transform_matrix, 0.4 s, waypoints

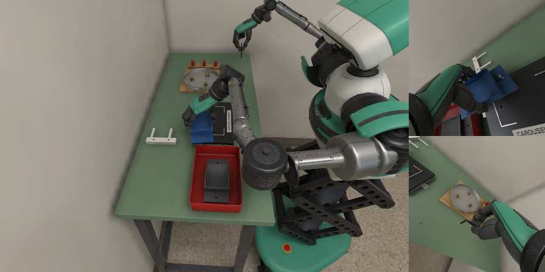R 354 -515 175, 1 0 -100, 100 0 1, 0, tips 15 39 124, 24 54 125, 6 53 125, -10 43 56, -22 41 51. L 518 -49 100, 0 0 -100, -100 -10 0, 75, tips 15 -1 125, 21 -91 126, 4 -91 125, -13 -91 121, -27 -91 109. Base. Camera 448 622 695, 6 -70 -71, -100 -7 -2
right matrix: -0.003 1.000 0.007 0.354 1.000 0.003 -0.002 -0.515 -0.002 0.007 -1.000 0.175; gripper: 0.000; thumb: 0.015 0.039 0.124; index: 0.024 0.054 0.125; middle: 0.006 0.053 0.125; ring: -0.010 0.043 0.056; little: -0.022 0.041 0.051
left matrix: 0.097 -0.995 -0.004 0.518 -0.995 -0.097 0.001 -0.049 -0.001 0.004 -1.000 0.100; gripper: 0.075; thumb: 0.015 -0.001 0.125; index: 0.021 -0.091 0.126; middle: 0.004 -0.091 0.125; ring: -0.013 -0.091 0.121; little: -0.027 -0.091 0.109
base: 0.000 0.000 0.000

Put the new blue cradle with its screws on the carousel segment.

right matrix: -0.005 1.000 0.008 0.354 1.000 0.005 -0.002 -0.515 -0.002 0.008 -1.000 0.175; thumb: 0.017 0.054 0.119; index: 0.022 0.046 0.122; middle: 0.006 0.045 0.121
left matrix: 0.019 -1.000 -0.008 0.479 -1.000 -0.019 -0.004 -0.128 0.004 0.008 -1.000 0.096; gripper: 0.060; thumb: 0.014 -0.022 0.125; index: 0.020 -0.080 0.126; middle: 0.005 -0.086 0.125; ring: -0.013 -0.087 0.121; little: -0.028 -0.091 0.109
